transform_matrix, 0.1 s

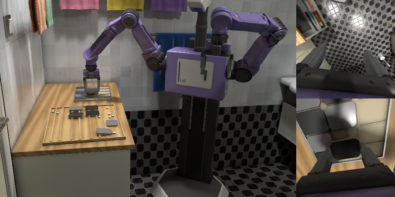R 202 -610 56, 0 1 -100, -56 83 0, 69. L 485 172 318, 0 0 -100, 0 100 0, 94. Base. Camera 1651 367 597, -87 -36 -33, -39 92 3
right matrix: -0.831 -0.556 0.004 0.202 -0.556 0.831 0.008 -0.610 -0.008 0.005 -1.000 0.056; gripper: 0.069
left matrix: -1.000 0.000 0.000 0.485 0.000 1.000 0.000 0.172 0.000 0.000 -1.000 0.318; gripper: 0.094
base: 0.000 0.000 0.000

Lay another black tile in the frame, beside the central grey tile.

right matrix: -0.832 -0.554 -0.001 0.187 -0.554 0.832 0.005 -0.616 -0.002 0.005 -1.000 0.040; gripper: 0.061
left matrix: -1.000 0.000 0.001 0.486 0.000 1.000 0.000 0.172 -0.001 0.000 -1.000 0.317
